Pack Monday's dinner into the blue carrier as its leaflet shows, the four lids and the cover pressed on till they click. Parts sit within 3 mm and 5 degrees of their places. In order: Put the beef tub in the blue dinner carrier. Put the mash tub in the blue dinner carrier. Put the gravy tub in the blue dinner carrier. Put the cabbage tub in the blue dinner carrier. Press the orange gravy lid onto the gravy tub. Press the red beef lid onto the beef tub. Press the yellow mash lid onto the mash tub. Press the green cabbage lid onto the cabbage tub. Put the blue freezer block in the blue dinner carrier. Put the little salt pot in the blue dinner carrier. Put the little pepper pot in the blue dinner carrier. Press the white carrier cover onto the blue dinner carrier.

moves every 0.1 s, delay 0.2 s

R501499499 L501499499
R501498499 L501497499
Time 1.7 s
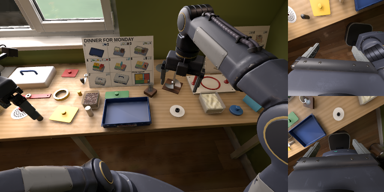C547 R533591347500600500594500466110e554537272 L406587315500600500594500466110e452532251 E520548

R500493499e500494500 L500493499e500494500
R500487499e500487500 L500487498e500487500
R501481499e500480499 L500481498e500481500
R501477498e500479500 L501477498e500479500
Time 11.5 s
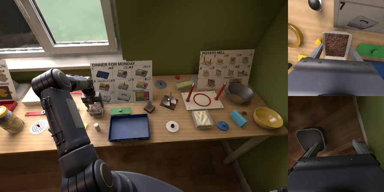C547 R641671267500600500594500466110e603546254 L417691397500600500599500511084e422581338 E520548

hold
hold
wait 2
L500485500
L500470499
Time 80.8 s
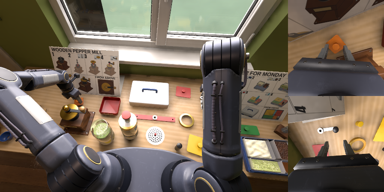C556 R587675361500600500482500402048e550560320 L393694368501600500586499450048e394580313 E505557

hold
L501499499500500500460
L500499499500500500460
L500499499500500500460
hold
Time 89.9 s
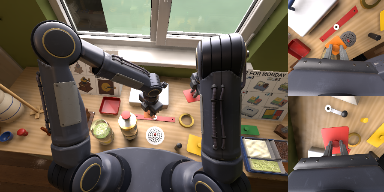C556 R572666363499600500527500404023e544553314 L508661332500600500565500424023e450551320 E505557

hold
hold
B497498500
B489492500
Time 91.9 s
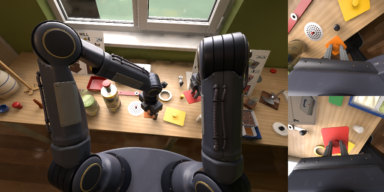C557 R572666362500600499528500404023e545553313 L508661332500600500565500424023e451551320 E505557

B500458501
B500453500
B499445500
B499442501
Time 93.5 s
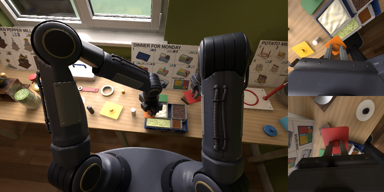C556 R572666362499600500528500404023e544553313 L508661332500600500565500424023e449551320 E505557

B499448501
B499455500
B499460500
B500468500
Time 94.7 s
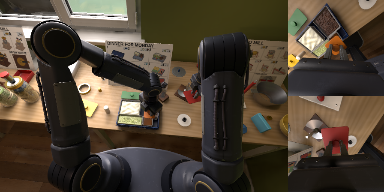C556 R572666362500600500528500404023e544553313 L508661332500600500565500424023e450551320 E505557

L497511498
L494523496500501500500
L494529496
L497527497500501499500
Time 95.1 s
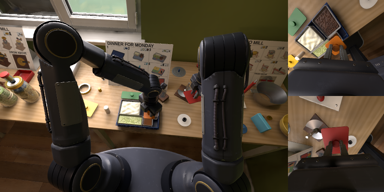C556 R572666362499600500528500404023e544553313 L507666331500600500565500424023e451553322 E505557

L499520499
L499514499
L500507499
hold
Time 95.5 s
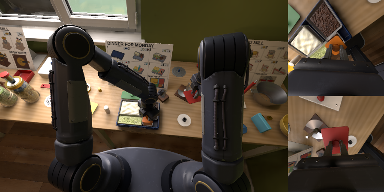C556 R572666362499600500528500404023e544553313 L506675331501600499564499424023e455557326 E505557

hold
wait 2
L500504499500499500500
L500508500500498500500
L500508500
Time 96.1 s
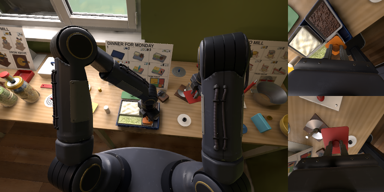C556 R572666362499600500528500404023e544553313 L506676331501600500565499424023e456558326 E505557

L500507499500499500500
L500507499
L499507499
L499507499
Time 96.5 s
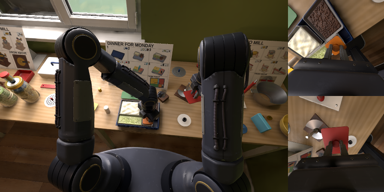C556 R572666362499600500528500404023e544553313 L506680331501600499566499425023e458560328 E505557

L500507499
L500506500
L500506499
L500507499
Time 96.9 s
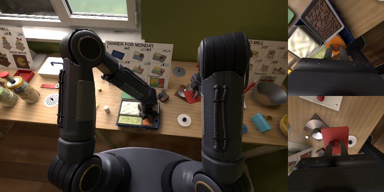C556 R572666362499600500528500404023e544553313 L506683331500600499566499425023e460561329 E505557

L500509500
hold
hold
L500506499
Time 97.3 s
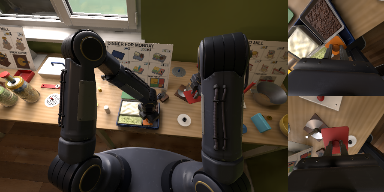C556 R572666362500600500528500404023e544553314 L506683331500600500566499425023e460561329 E505557

L500502499
hold
hold
L500499499
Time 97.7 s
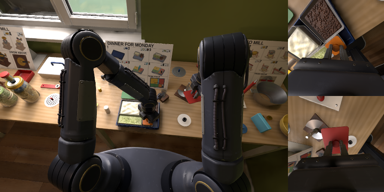C556 R572666362499600500528500404023e544553314 L506683331501600500566499425023e460561329 E505557

hold
hold
hold
L500501499500500500511
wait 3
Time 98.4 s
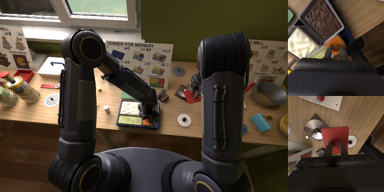C556 R572666362499600500528500404023e544553313 L506683331501600499566499425023e460561329 E505557

hold
hold
L499500499
hold
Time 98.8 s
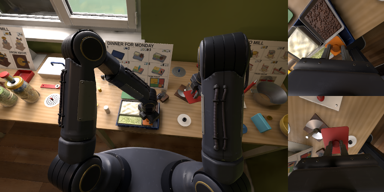C556 R572666362499600500528500404023e544553313 L506684331501600499566499425034e460561329 E505557

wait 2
R492499498500495500500 L499484499
R483499496500490500500 L496470500500500500514
R474499494500486500500 L481468504
R470500493500483500500 L465476508
R467500493500482500500 L453487512
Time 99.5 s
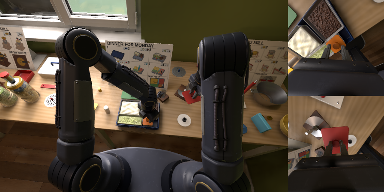C556 R567666361499600500537500407023e542551311 L505676331501600499566499425034e453556325 E505557

R468500493500482500500 L449497513
R468500494500482500500 L446502513
R469499493500482500500 L446503513e462500488
R469499493500482500500 L447503513e464501488
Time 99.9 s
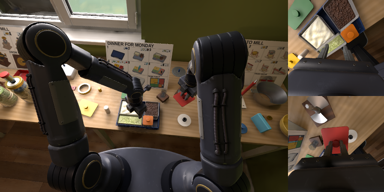C556 R554666359500600499560500420023e538549308 L485671336501600499566499425048e436552319 E505557

R469499493500482500500 L447502513e466502487
R469500493500482500500 L447502514501500501500e469502486
R469501493500482500500 L448502513
R469500493500482500500 L448502513
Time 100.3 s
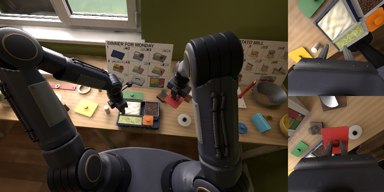C556 R541666356500600499579499439023e533548305 L462673342501600499566499425048e421553313 E505557

R469500493500482501500 L448502513
R469500493500482501500 L449502513
R470500494500482500500 L452502512
R471502494500483500500 L458501510
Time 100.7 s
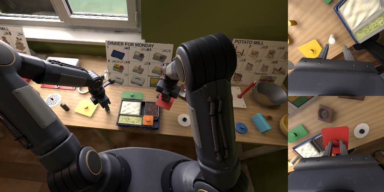C556 R528667353500600499593500463023e529548303 L440674348500600500566499425048e411554307 E505557

R472506494500484500500 L467501508
R479515495501488500500 L476500506
R487521497501492501500 L485500504
R495520497500496501500 L493499501
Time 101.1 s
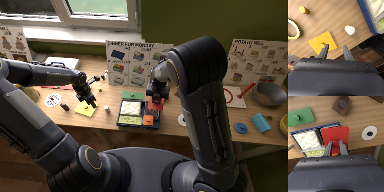C556 R515669351501600499599499487023e524550303 L423675352501600500566499425048e405557304 E505557

R499514499 L499499499
R500508499
hold
hold
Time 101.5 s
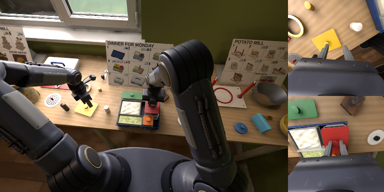C556 R513676351500600500600500492023e523554306 L420675353500600500566500425048e405557304 E505557

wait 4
R502499499 L502499499
hold
hold
hold
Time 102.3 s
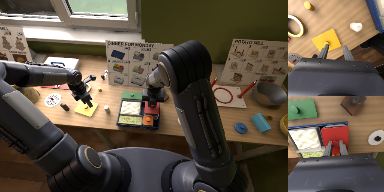C556 R513677351500600500600500492023e523554307 L421675353500600500566500425048e405557304 E505557

R501505499
R501510499
R501511499
R501509499
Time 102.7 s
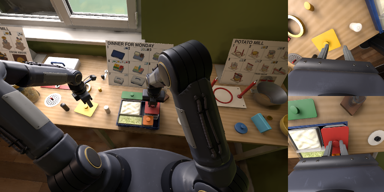C556 R513678351500600500600500491023e522555308 L421675353500600500566500425048e405557304 E505557

R501508499
R500507499
R500506499
R501506499
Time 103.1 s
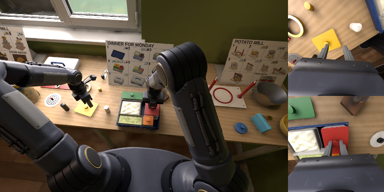C556 R513682351500600500600500491023e522558310 L421675353500600500566500425048e405557304 E505557

R501508499
R501510499
hold
hold
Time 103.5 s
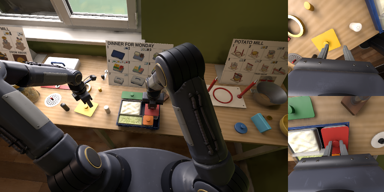C556 R513683351500600500600500491023e521558311 L421675353500600500566500425048e405557304 E505557

R502506499
R502503499
R502502499
hold
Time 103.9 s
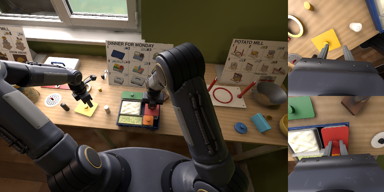C556 R513683351500600500600500491023e522558310 L421675354500600500566500425048e405557304 E505557

hold
hold
R501499499
hold
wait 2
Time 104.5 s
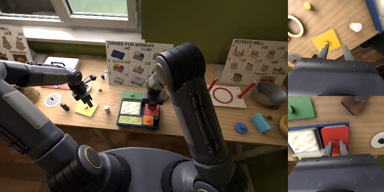C556 R513683351500600500600500491023e522558310 L421675353500600500566500425048e405557304 E505557

R501500499500500500511
hold
R501501499
hold
R501501499
R501500499
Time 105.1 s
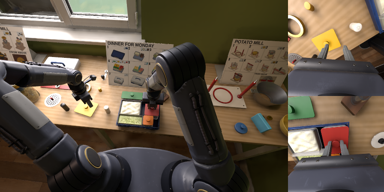C556 R513683351500600500600500492034e522558310 L421675353500600500566500425048e405557304 E505557

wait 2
R502484499 L501488499
R505470498500500500512 L498478500
R519466496 L488480503
R535473495500499500500 L477494507
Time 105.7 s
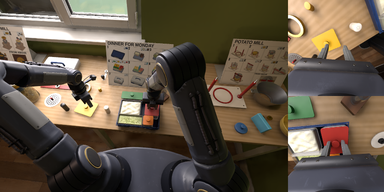C557 R513679350500600500600500492034e524554307 L421672353500600500566500425048e406555301 E505557

R548483495500497500500 L474512510
R553492493500497500500 L477525508
R555497492500497499500 L486528504
R555497492500497499500 L493525501501500501500
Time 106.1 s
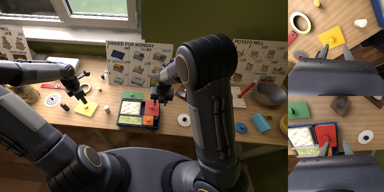C556 R529670349500600500600500494046e537546304 L411672357500600500566499425048e402559303 E505557

R556497492500497500500 L498519500
R556497493500497500500 L500513500
R556497492500496500500 L500506500
R555497492500497500500
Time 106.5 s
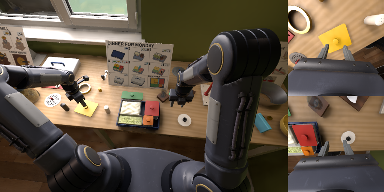C556 R552669346500600500600500499046e553544304 L408682357500600500566500425048e400565307 E505557

R555497492500497500500
R556497493500497500500e529502495
R555497493500497499500e527503495 L501499499
R555497493500497499500e528504495
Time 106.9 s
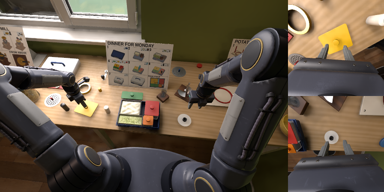C556 R575668343500600500600500504046e567543301 L408683358500600500566500425048e400565307 E505557

R555497492500497500500
R555497493500497500500
R555497493500497500500
R555497493500497500500
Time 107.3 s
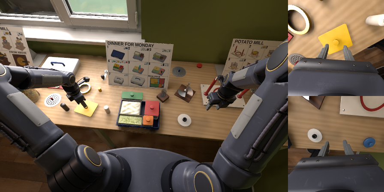C556 R599666341500600500600500508046e580545299 L408683358500600500566500425048e400565307 E505557

R554497492500497499500
R554497492501497499500
R554497493501497500500
R554497493500497500500
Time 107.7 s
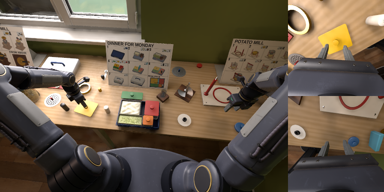C556 R622665338500600500599500513046e591549296 L408683358500600500566500425048e399565307 E505557

R553497493500497500500
R551498493500497500500
R544498494500497499500
R535498495500498499500
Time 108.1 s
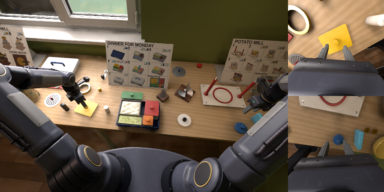C556 R645664336500600500598500517046e601556296 L408683358500600500566500425048e399565307 E505557

R524498496
R516498497501499500500
R508498498
hold
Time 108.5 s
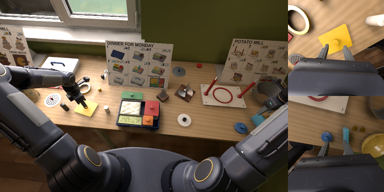C556 R658664334500600500598500520046e606561296 L408683358500600500566500425048e399565307 E505557

hold
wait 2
R499500499
L498500499
R499499500
